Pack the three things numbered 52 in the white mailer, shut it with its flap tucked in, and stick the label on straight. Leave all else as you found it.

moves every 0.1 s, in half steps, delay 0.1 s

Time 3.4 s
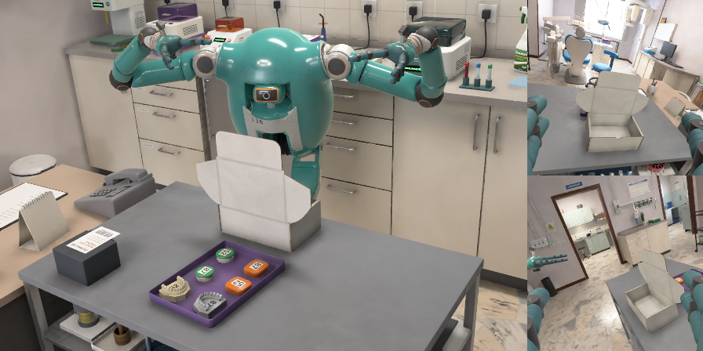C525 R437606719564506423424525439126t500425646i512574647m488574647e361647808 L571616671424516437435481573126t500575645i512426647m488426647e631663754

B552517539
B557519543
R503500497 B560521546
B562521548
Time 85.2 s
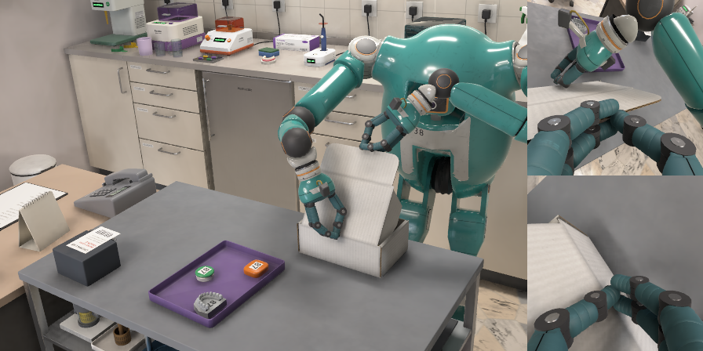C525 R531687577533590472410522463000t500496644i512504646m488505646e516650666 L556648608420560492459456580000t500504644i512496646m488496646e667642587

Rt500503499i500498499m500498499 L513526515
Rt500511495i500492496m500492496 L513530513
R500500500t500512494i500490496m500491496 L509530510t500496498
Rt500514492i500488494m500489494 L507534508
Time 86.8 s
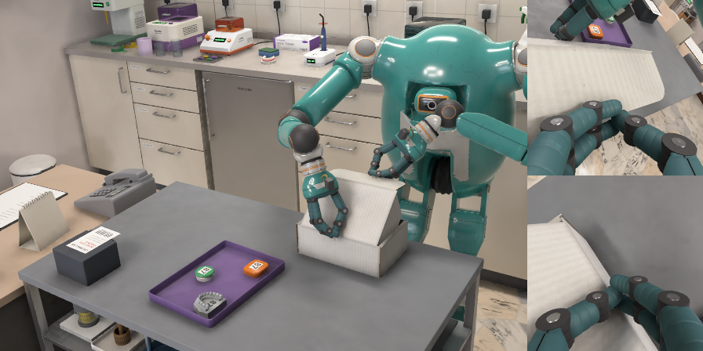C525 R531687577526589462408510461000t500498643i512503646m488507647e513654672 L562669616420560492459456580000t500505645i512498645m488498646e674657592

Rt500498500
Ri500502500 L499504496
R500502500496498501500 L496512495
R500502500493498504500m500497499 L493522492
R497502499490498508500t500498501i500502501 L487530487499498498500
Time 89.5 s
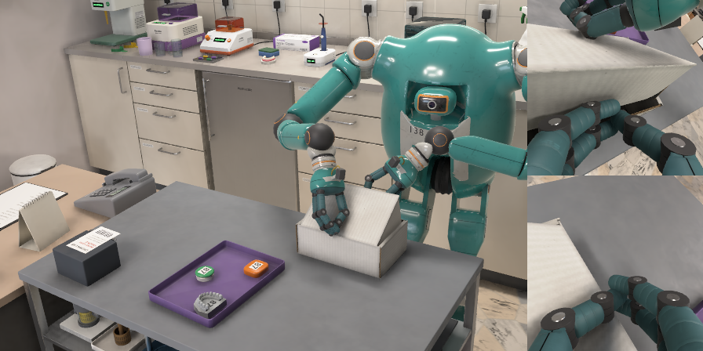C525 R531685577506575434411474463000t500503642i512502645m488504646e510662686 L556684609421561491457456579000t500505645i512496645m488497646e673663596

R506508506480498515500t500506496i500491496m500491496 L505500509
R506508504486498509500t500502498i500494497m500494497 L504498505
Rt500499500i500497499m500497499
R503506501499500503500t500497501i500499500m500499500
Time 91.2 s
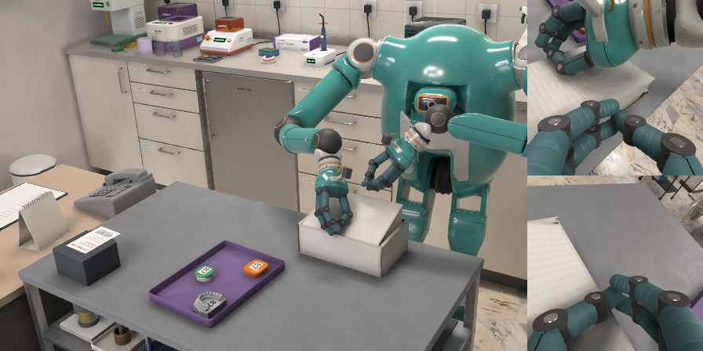C525 R531686578499566424414461467000t500498641i512503646m488506646e510666691 L557673609429570502480477595000t500504645i512496646m488497646e670644587

L484490465484526489500
L482502470484526489500m500501499
R502504499m500499500 L481514473484526489500
R499498498t500493502i500505501m500502500 L485524480486524488500
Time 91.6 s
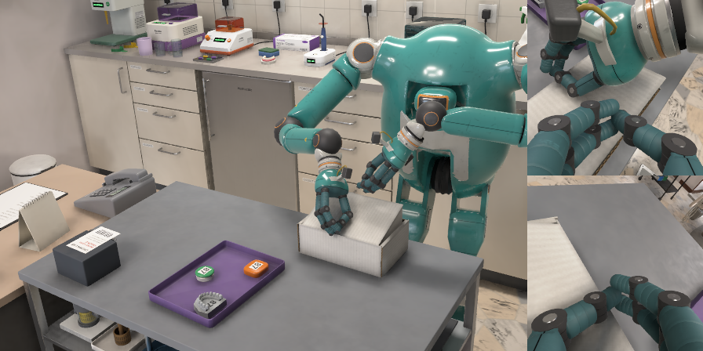C525 R531686578499565424414461467000t500497641i512504646m488506646e510666692 L553672602436576506498490599000t500505644i512496646m488497646e665635585

R499488496t500486503i500513502m500508501 L492532490486522490500i500501500
R491470497t500481502i500517501m500513500 L500536500489516493500
R482458502t500485501i500514500m500512500 L505538509492512496500
R466462518t500492501i500508500 L505540509495506497500
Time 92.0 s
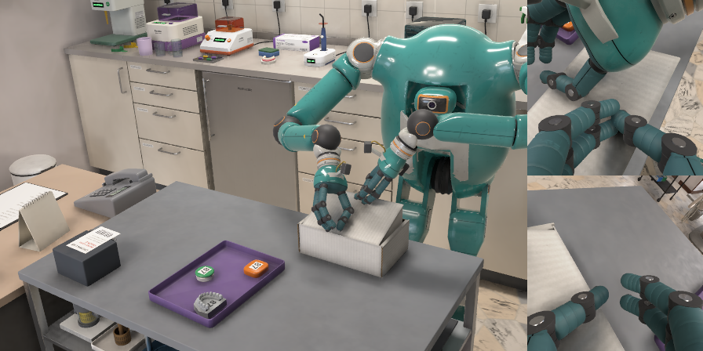C525 R530682578499565424414460467016t500482644i512516648m488514647e509665691 L552679600442581508512499599000t500505644i512496646m488497646e660634586

R450470535t500498501i500503500 L507540508
R442478548 L504534505
R443484550t500501500i500499499 L503526503
R452488541t500501500e474478550 L501520502
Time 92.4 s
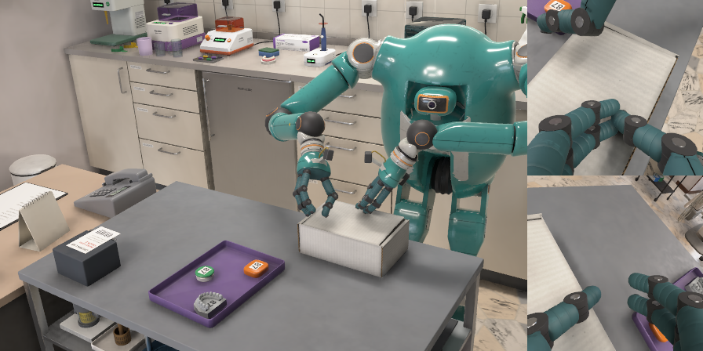C525 R519675586499565424415460467026t500478645i512521648m488520647e503661698 L553686602443582508514500599000t500505644i512496646m488496646e661638587

R468492530t500501500e482482535 L501514502m500502500
R482498516m500499500e492490520 L500508500
Rt500501500 Lt500498500
Ri500499500 L501506502
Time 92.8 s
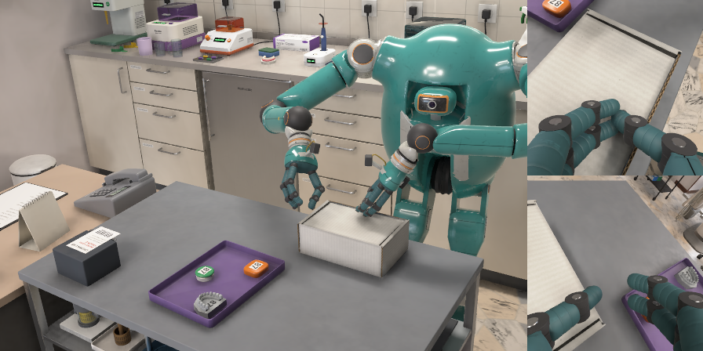C525 R514674591499565424415460467024t500479645i512520647m488519647e500657706 L553688602443582508514500599000t500505644i512496646m488497646e661639587

hold
Rt500501501
Lt500499499
Lm500501500
hold
R499498498 Lt500498499
R493494498497500505500 L501498502
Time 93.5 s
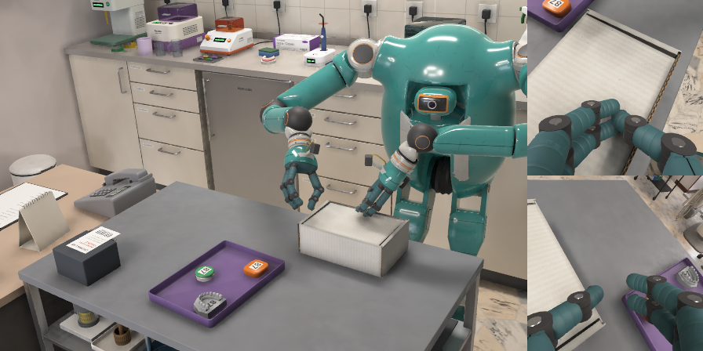C525 R514674591499565424415460467022t500480646i512519647m488519647e500657706 L553688602443582508514500599000t500505645i512496646m488497646e661639587

R484488497495502510500 L500488500
R472480497492502520500 L499470498m500502499
R463470495488500527500 L502456493502498499500
R456468493487500530500 L506460479506492498500
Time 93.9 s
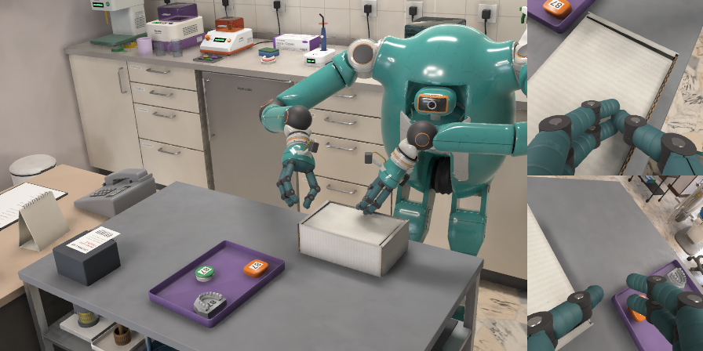C525 R510671591493562422418452469022t500480646i512519647m488519647e499656707 L553685602443582508514500599000t500505644i512496646m488497646e661638587

R453468492485500532500 L509472463508484498500
R453468492486502534500 L512486448511478496500
R453466492486502534500 L516492438513476496500
R453466492485500532500 L516496434515474495500
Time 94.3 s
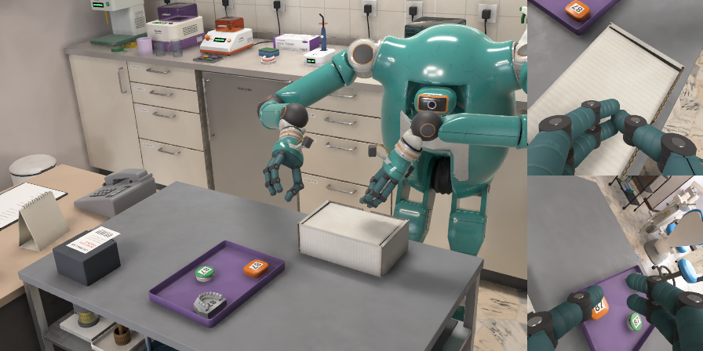C525 R500664589479550416432431476022t500480646i512519647m488519647e498654709 L555678594444583507503494600000t500505644i512496646m488497646e663634585

R451468493483500533500 L516498434515472495500
R451468493483502533500 L516498434513472496500
R451468493485502532500 L518498433513472496500
R455468492485502532500 L517498436513474496500
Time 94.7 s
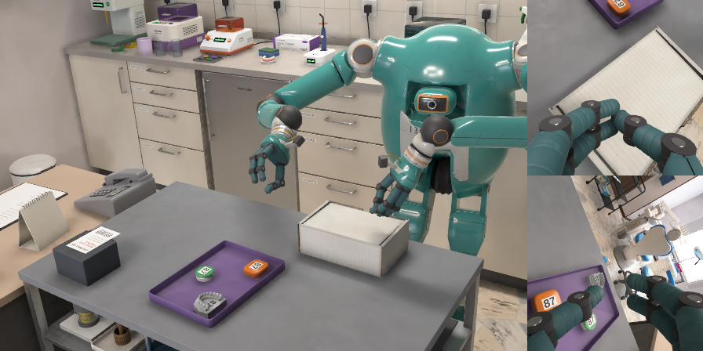C525 R489656588468534411452414485022t500480646i512519647m488519647e497654711 L559678580446584505483483597000t500505644i512496646m488497646e665633585

R458470493487502530500 L514498441513476494500
R469478495490500522500 L511498456509482495500
R478486497494500515500e497496503 L506498473506488498500
R489494499496500508500 L504502486
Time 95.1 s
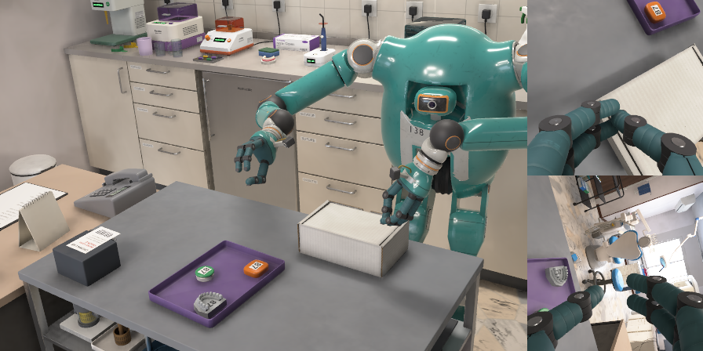C525 R480649586462518409471405493022t500480646i512519647m488519647e498655712 L562677567448586503466476591000t500505644i512496646m488497646e665631585

hold
hold
L500500500
hold
B503496500
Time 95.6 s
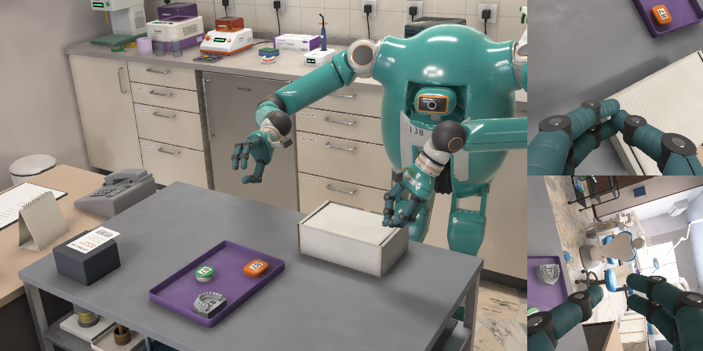C525 R478648586461515409474403495022t500480646i512519647m488519647e497655712 L563677566448586503463475590000t500505644i512496646m488497646e665631585

B509490500
B515483499
B520476498
B524471498
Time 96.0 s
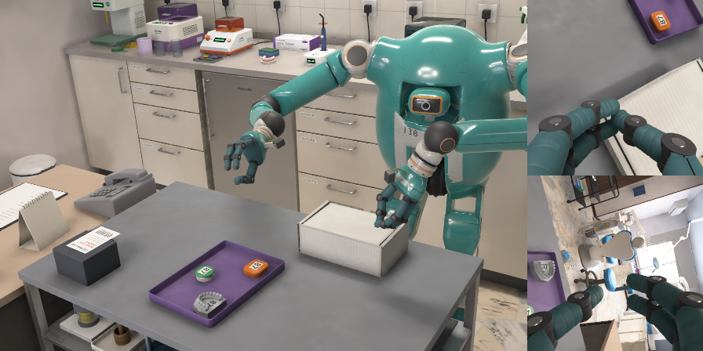C525 R472648585461515409474403495022t500480646i512519647m488519647e492655711 L556677564448586503463475590000t500505644i512496646m488497646e660631583

B526468499
B527467499
B527467498
B526469498
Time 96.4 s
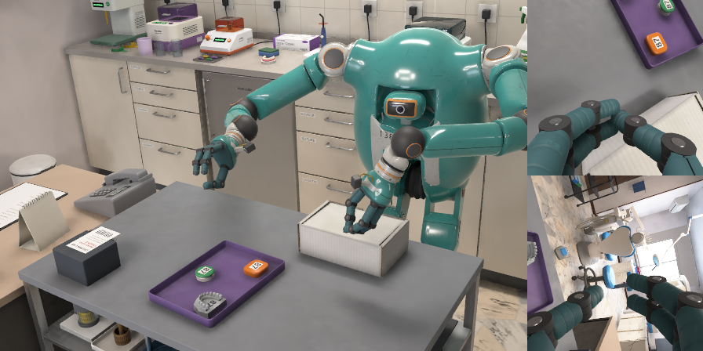C525 R453648581460515409474404495022t500480646i512519647m488519647e475655708 L537677560448586503464475590000t500505644i512496646m488497646e642631579

B524473499
B520477499
B514483499
B508490500
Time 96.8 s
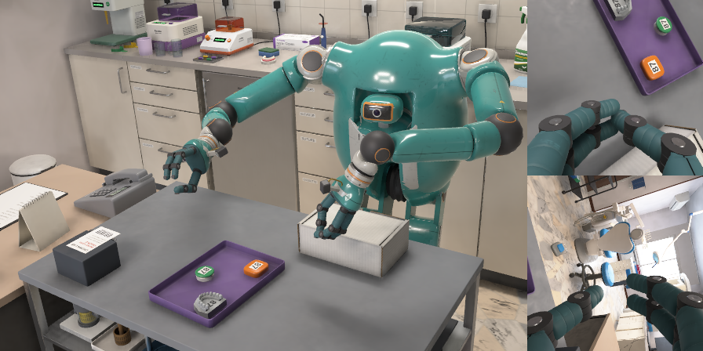C525 R438648578460515410474404495022t500480646i512519647m488519647e460655705 L522677557449586503464475590000t500505644i512496646m488497646e625631575

hold
hold
hold
hold
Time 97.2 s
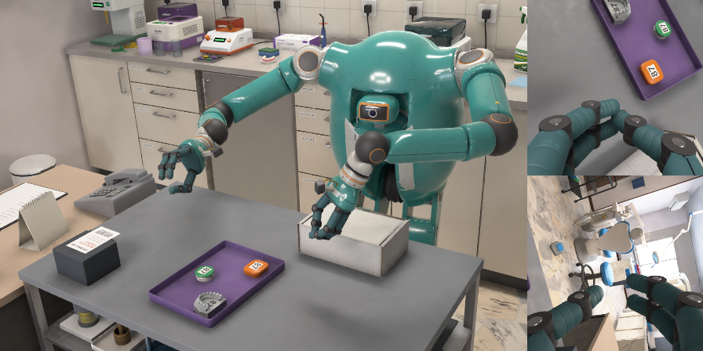C525 R436648578460515410474403495022t500480646i512519647m488519647e456655704 L520677557448586503464475590000t500505644i512496646m488497646e622631575

hold
hold
R498496501499500503500
R494492502499500509500
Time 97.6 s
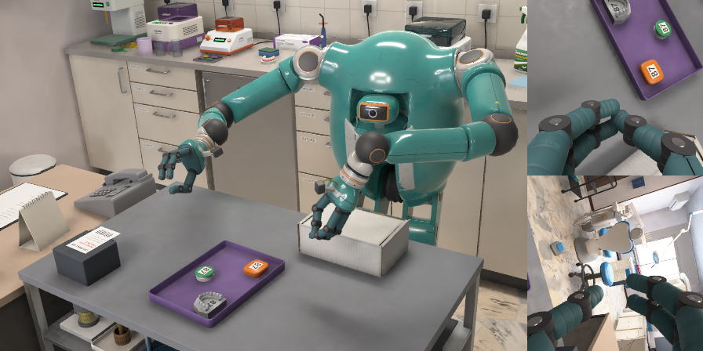C525 R436648578460515410474403495022t500480646i512519647m488519647e457655704 L520677557448586503464475590000t500505644i512496646m488497646e622631575

R490486501499500515500
R484480501497500522500
R480472504495500531500
R479470507496498539500
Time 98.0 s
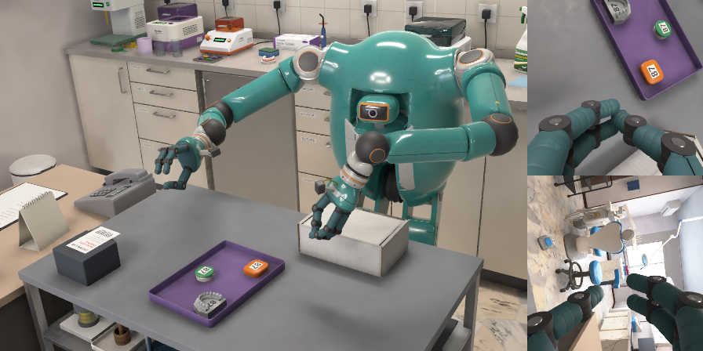C525 R433644578459508409488401497022t500480646i512519647m488519647e456655705 L520677557448586503464475590000t500505644i512496646m488497646e622631575

R477466507496498546500
R478464509498500553500
R480464511500500559500
R483466512502500565500
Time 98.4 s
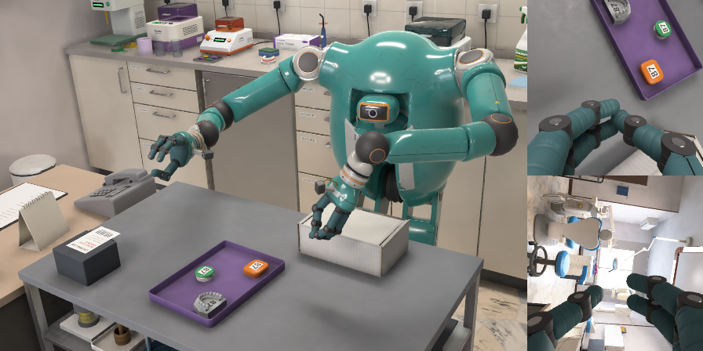C525 R428635581460489409530405498022t500480646i512519647m488519647e457655708 L520677557448586503464475590000t500505644i512496646m488497646e622631575

R487472513506500570500
R492480513510502575500
R494492515513502580500
R496504514518502580500
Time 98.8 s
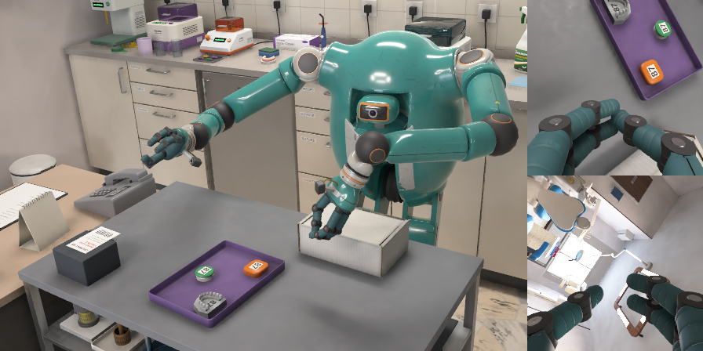C525 R426630583467477408571430492022t500480646i512519647m488519647e457656710 L520677557448586503464475590000t500505644i512496646m488497646e622631575

R494516515524502580500
R492530513529502583500
R488544514533504582500
R482558516537504581500e505506515
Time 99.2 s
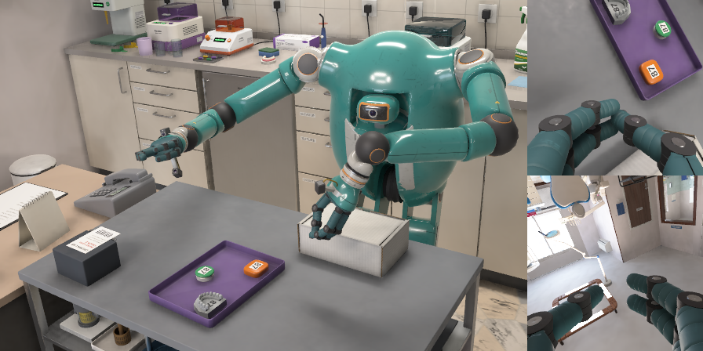C525 R425635586480480404598487482022t500480646i512519647m488519647e458658713 L520677557448586503464475590000t500505644i512496646m488497646e622631575

R475566519540502577500e506510513
R466578524545504574500e505508515
R459582530546504569500e501504516
R451580537546504565500e501502516
